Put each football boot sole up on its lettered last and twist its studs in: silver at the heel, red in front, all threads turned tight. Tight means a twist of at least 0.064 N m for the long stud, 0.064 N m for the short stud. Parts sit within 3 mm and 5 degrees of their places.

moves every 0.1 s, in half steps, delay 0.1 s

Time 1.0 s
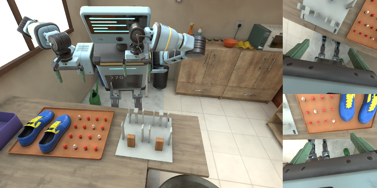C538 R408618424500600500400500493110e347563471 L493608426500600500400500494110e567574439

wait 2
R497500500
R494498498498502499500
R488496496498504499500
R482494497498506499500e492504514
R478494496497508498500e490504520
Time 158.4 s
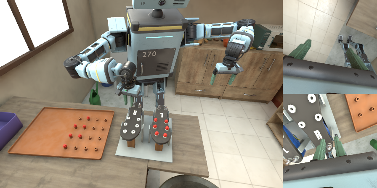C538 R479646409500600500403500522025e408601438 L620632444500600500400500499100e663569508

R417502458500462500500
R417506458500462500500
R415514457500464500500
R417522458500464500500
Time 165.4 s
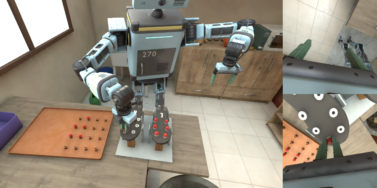C538 R481655373500600500575500434016e426601427 L620632444500600500400500499100e663569508

R500504500500584500500
R500504500499602502500e502504501
R500504500499608502500
R500502500497608500500
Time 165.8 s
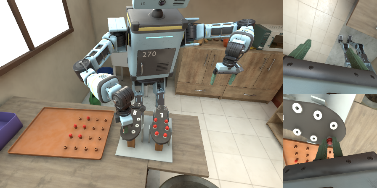C538 R481655373500600500518500402016e426603427 L620632444500600500400500499100e663569508

R500502500497608500500
R501502498500608500500
R501502498499608502500e504504501
R501502498497606500500
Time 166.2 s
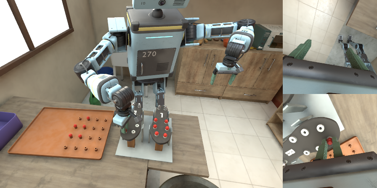C538 R481655373500600500440500420016e427605427 L620632444500600500400500499100e663569508

R501502498497606500500
R503502500497606500500
R503502500497600500500
R500502500499592502500e502506501
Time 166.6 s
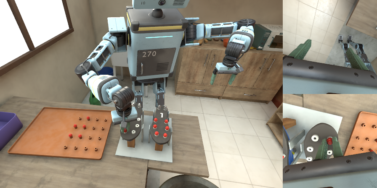C538 R481655372500600499401500488016e428607428 L620632444500600500400500499100e663568508

R500502500499580502500
R500502500497568500500
R500502500498552499500
R500502500500536500500
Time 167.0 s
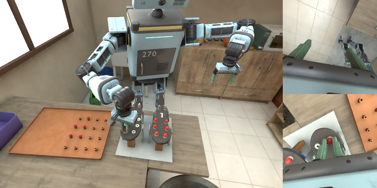C538 R481655372500600499410500544016e428609428 L620632444500600500400500499100e663569508

R502502501500520500500
hold
hold
R501502498500500500510
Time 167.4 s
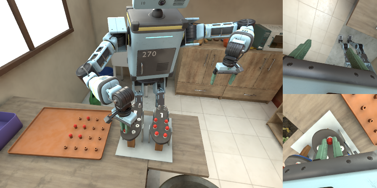C538 R481655372500600500416500555016e428609428 L620632444500600500400500499100e663569508

R501502498500500500509
R500500500
hold
R499494502
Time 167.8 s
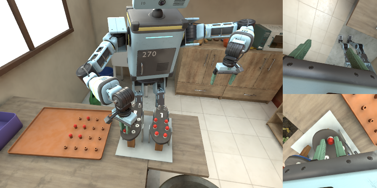C538 R481655372500600500417500555025e428609428 L620632444500600500400500499100e663569508

R490472503500498500500
R475450504500494500500
R443456510500486500500
R414478516500480500500
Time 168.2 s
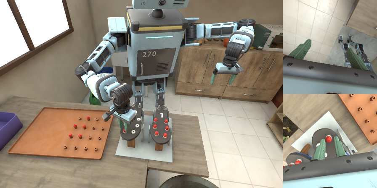C538 R475647374500600499414500550025e423606430 L620632444500600500400500499100e663569508

R398500519503478500500e426484539
R397512518503478500500
R401524516500478500500
R405536517500478500500
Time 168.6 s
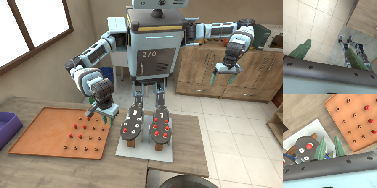C538 R455648377500600500407500537025e407604439 L620632444500600500400500499100e663569508

R406542520502478501500
R406542520500478500500
R405542517500480500500
R408544516500480500500
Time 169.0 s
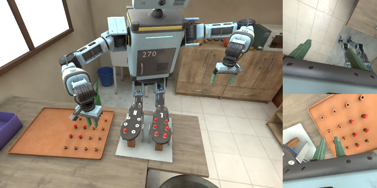C538 R434658381500600499402500521025e396603450 L620632444500600500400500499100e663569508

R418556516500482500500
R429566515500484500500
R446564509502488501500
R464552505500492500500
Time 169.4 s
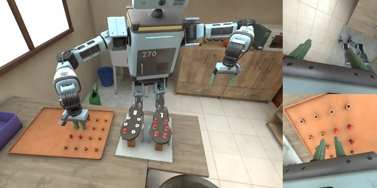C538 R416672384500600500400500507025e392604456 L620632444500600500400500499100e663569508

R482530504500496500500
hold
hold
hold
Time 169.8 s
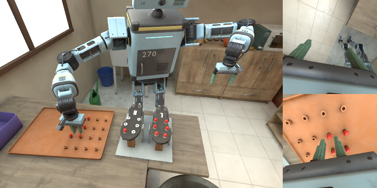C538 R414676384500600500400500505025e392604457 L620632444500600500400500499100e663569508

R504522501
R505540504
R502542504e506510495
R500532500
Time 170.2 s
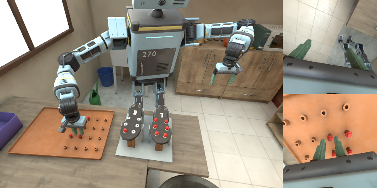C538 R414683385500600500400500505025e393607456 L620632444500600500400500499100e663569508

R501518498
hold
hold
R500500500500500500475
hold
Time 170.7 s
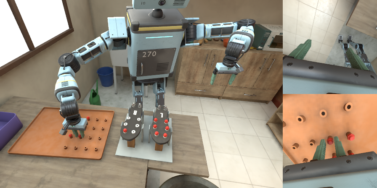C538 R414685385500600500400500505025e394607456 L620632444500600500400500499100e663569508

hold
hold
R502496501
R506468499500498500500
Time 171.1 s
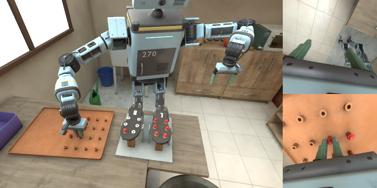C538 R414685385500600500400500505016e394607456 L620632444500600500400500499100e663569508

R512436497500492500500
R526416495500480500500
R543414492500470500500
R550428490501464498500
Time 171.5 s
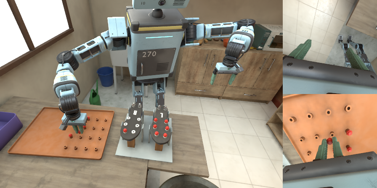C538 R419670384500600499400500494016e392602455 L620632444500600500400500499100e663569508

R550446490503464500500
R552464491503464500500
R552474491500462500500
R552478491500462500500
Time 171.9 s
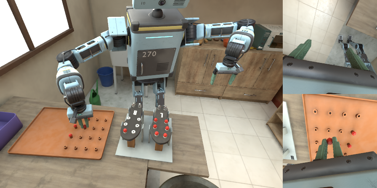C538 R430659382500600500406500467016e396602450 L620632444500600500400500499100e663569508

R552478491500464500500
R553478492501464498500e522496474
R553476489501464498500
R550476490500462500500
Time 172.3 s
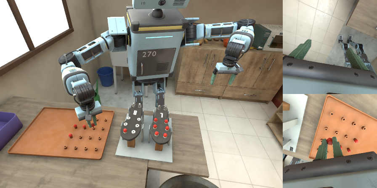C538 R442654380500600500419500441016e401602445 L620632444500600500400500499100e663568508

R552480491500462500500
R552478491500464500500
R552478491501464498500
R552480491501464498500
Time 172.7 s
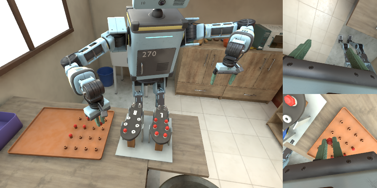C538 R453649378500600500439499421016e407602439 L620632444500600500400500499100e663568508

R552486491500464500500
R552490491500462500500
R552496491500462500500
R552498491500464500500
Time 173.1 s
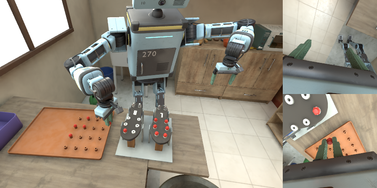C538 R464646377500600500465500406016e415602433 L620632444500600500400500499100e663568508

R552500491500464500500
R552500491500464500500
R552500491500464500500
R552500491500464500500
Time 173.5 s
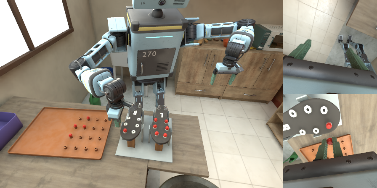C538 R477646374500600500496500400016e423602428 L620632444500600500400500499100e663568508

R553500492500462500500
R553500492500462500500e539492481
R549500491501464498500
R538500493501472498500
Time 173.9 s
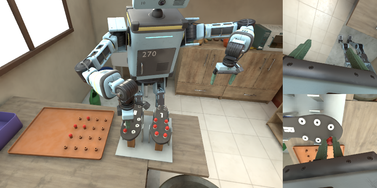C538 R488646373499600500521500402016e432601424 L620632444500600500400500499100e663569508

R528500496498480499500
R517502498498488499500
R507502498500494500500
R501500498
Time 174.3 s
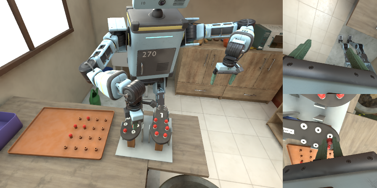C538 R493646372500600499534499406016e436601423 L620632444500600500400500499100e663569508

hold
hold
R496516502
R492532501
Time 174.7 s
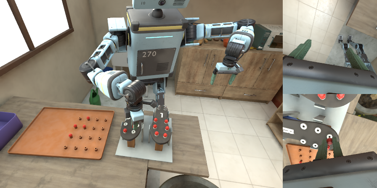C538 R493648372500600499535499406016e435602423 L620632444500600500400500499100e663568508

R492532501
R496522499
R499520502
R502518501500504500500
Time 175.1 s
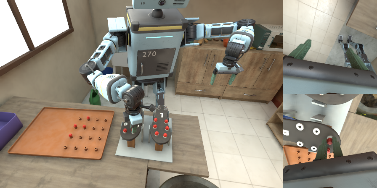C538 R492654372500600500534500406016e435604424 L620632444500600500400500499100e663569508

R500510500500530500500
R500504500500562500500
R500502500500586500500
R500502500499600502500e504506501
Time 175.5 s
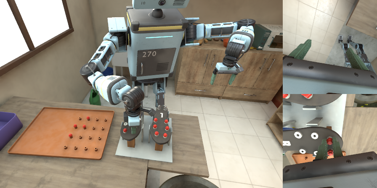C538 R492655372500600500493500400016e435607425 L620632444500600500400500499100e663569508

R500502500499606502500
R500502500500606500500
R500502500500606500500
R500502500499606502500
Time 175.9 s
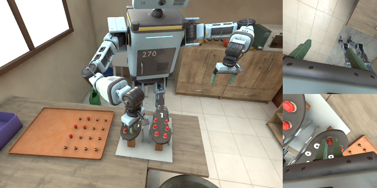C538 R492655372500600500423500436016e436609425 L620632444500600500400500499100e663568508

R501500498499606502500e504508501
R500500500499608502500
R500500500497608500500
R500500500497606500500
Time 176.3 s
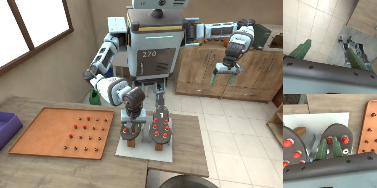C538 R492655372500600500403500523016e437612426 L620632444500600500400500499100e663569508

R502500501500600500500
R502500501499592502500e506508502
R502500501499580502500
R500500500499566502500
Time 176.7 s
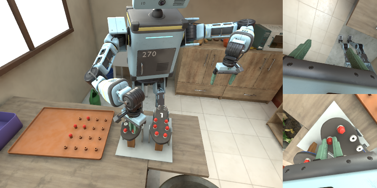C538 R492655372500600500433500574016e439614426 L620632444500600500400500499100e663569508

R500500500500552500500
R500500500500538500500
R500500500500520500500
hold
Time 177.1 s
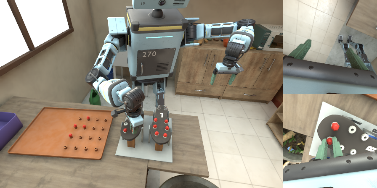C538 R492655372500600500457500590016e440616427 L620632444500600500400500499100e663569508

hold
R500500500500500500510
R500500500500502500509
hold
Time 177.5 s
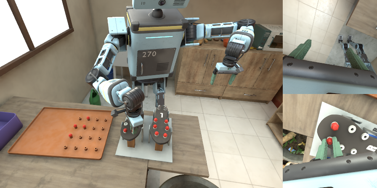C538 R492655372500600500458500591025e440616427 L620632444500600500400500499100e663569508

R502500501500500500500
R499496502
R489474502500496500500e486482495
R476452502500492500500e468458493
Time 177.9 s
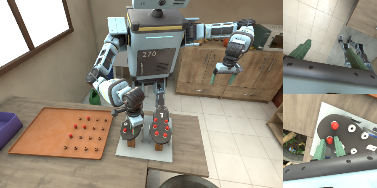C538 R490651372500600500456500590025e438615426 L620632444500600500400500499100e663569508

R444456505500482500500e439448502
R413474513500472500500e418462519
R400490518501466498500
R398498516501466498500
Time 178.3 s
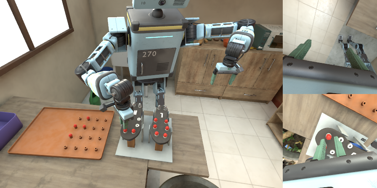C538 R474646375500600499440500580025e422607430 L620632444500600500400500499100e663568508

R399506515503466500500
R402514514503466500500
R404524516500468500500
R405534517500468500500
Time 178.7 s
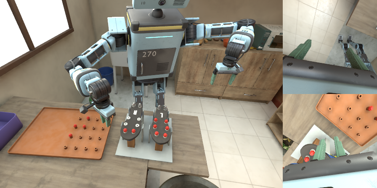C538 R450650378500600500420500559025e407605440 L620632444500600500400500499100e663568508

R406540515502468501500
R408542514503468500500
R408542516501470498500
R408540516500470500500
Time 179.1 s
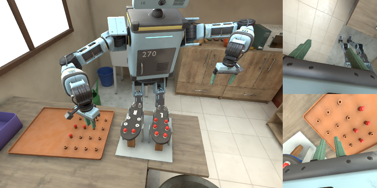C538 R429660382500600500408500539025e397604450 L620632444500600500400500499100e663568508

R406540515500468500500
R409542515500468500500
R412546514500470500500
R418548513500474500500
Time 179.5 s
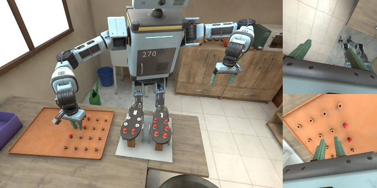C538 R412668384500600500402500518025e391603458 L620632444500600500400500499100e663568508

R432544511500478500500
R448536509500482500500
R472520504500490500500
hold
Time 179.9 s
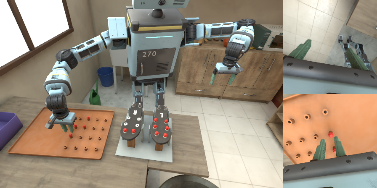C538 R400676386500600500400500506025e390603460 L620632444500600500400500499100e663568508

hold
hold
hold
R500520500
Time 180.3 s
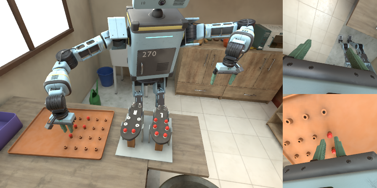C538 R400676386500600500400500505025e390603460 L620632444500600500400500499100e663568508

R500540500
R500544500
R500534500
R500518500
